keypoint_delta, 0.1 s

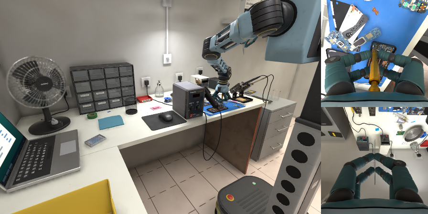R 583 45 1210, -27 82 51, -89 0 -47, 0, tips 19 -7 130, 19 6 130, -19 9 130, -19 -7 131. L 417 427 1084, 0 100 0, 67 0 -74, 8, tips 19 12 109, 19 -12 109, -19 -7 109, -19 7 109. Base. Camera 1214, -1 39 92, 100 2 0

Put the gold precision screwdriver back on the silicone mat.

R500500501t500502499i500497499m500496498r500504498 L495502510485499501514499498t500494496i500509494m500506494r500494494 B500500500
